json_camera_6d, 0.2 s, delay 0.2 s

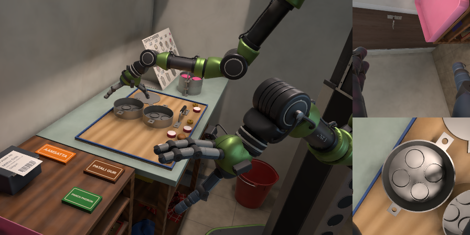R -228 -93 1282, -25 66 71, 92 -6 39, 126, tips 0 -95 132, 12 95 133, -12 96 133. L -3 114 488, -90 38 -20, 20 78 59, 126, tips 0 75 145, 12 -74 147, -12 -74 147. Base. Camera 663, 12 -86 -49
{"right": {"position": [-0.228, -0.093, 1.282], "rotation": [-0.298, -0.751, 0.589, 0.920, -0.063, 0.386], "gripper": 0.126, "thumb": [0.000, -0.095, 0.132], "index": [0.012, 0.095, 0.133], "middle": [-0.012, 0.096, 0.133]}, "left": {"position": [-0.003, 0.114, 0.488], "rotation": [-0.378, -0.495, 0.782, 0.198, 0.782, 0.591], "gripper": 0.126, "thumb": [0.000, 0.075, 0.145], "index": [0.012, -0.074, 0.147], "middle": [-0.012, -0.074, 0.147]}, "base": [0.000, 0.000, 0.000]}

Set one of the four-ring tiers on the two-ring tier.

{"right": {"position": [-0.232, -0.058, 1.301], "rotation": [-0.291, -0.755, 0.587, 0.924, -0.064, 0.377], "gripper": 0.126, "thumb": [0.000, -0.097, 0.131], "index": [0.012, 0.096, 0.132], "middle": [-0.012, 0.096, 0.132]}, "left": {"position": [-0.003, 0.115, 0.488], "rotation": [-0.378, -0.495, 0.782, 0.198, 0.782, 0.591], "gripper": 0.126, "thumb": [0.000, 0.075, 0.145], "index": [0.012, -0.074, 0.147], "middle": [-0.012, -0.074, 0.147]}, "base": [0.000, 0.000, 0.000]}
